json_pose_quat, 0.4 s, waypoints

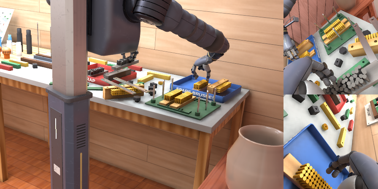R 672 -20 73, 33 7 -94, -21 98 0, 46, tips 15 16 125, 24 77 126, 7 78 125, -10 40 66, -21 39 60. L 408 271 151, 0 0 -100, -22 98 0, 29, tips 15 -26 124, 24 -69 125, 7 -69 125, -10 -43 56, -22 -42 51. Base. Camera -775 -1063 561, 66 68 -32, 73 -68 6
{"right": {"position": [0.672, -0.020, 0.073], "rotation": [0.171, -0.105, 0.980, 0.019], "gripper": 0.046, "thumb": [0.015, 0.016, 0.125], "index": [0.024, 0.077, 0.126], "middle": [0.007, 0.078, 0.125], "ring": [-0.010, 0.040, 0.066], "little": [-0.021, 0.039, 0.060]}, "left": {"position": [0.408, 0.271, 0.151], "rotation": [0.000, 0.111, -0.994, 0.000], "gripper": 0.029, "thumb": [0.015, -0.026, 0.124], "index": [0.024, -0.069, 0.125], "middle": [0.007, -0.069, 0.125], "ring": [-0.010, -0.043, 0.056], "little": [-0.022, -0.042, 0.051]}, "base": [0.000, 0.000, 0.000]}

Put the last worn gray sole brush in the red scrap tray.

{"left": {"position": [0.396, 0.407, 0.136], "rotation": [0.001, 0.111, -0.994, 0.000], "gripper": 0.014, "thumb": [0.016, -0.045, 0.119], "index": [0.023, -0.059, 0.122], "middle": [0.006, -0.060, 0.122], "ring": [-0.011, -0.042, 0.056]}}
